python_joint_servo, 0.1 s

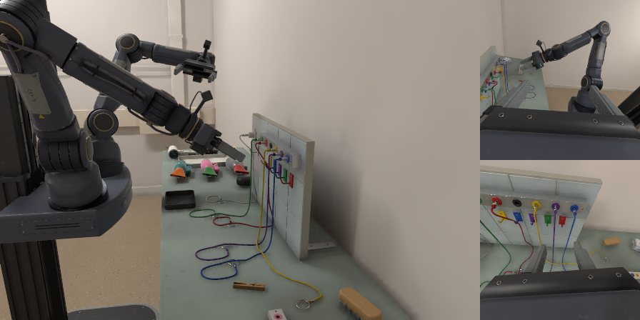R joints 89 11 82 125 60 -12 78, 502 -308 271, 83 1 -56, 12 -98 16, 49. L joints 23 20 28 85 48 93 92, 410 86 461, -27 -94 -20, -95 23 21, 110. Torso joints 525. Camera 374 -1130 488, 16 95 -27, 99 -16 1
right.servo_j([1.550, 0.198, 1.433, 2.180, 1.055, -0.207, 1.366])
right.gripper.move(0.049)
left.servo_j([0.393, 0.346, 0.495, 1.486, 0.832, 1.631, 1.605])
left.gripper.move(0.110)
torso.move(0.525)

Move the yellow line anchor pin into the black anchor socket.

right.servo_j([1.402, 0.458, 1.411, 2.201, 0.797, -0.462, 1.458])
right.gripper.move(0.042)
left.servo_j([0.392, 0.347, 0.495, 1.485, 0.832, 1.631, 1.606])
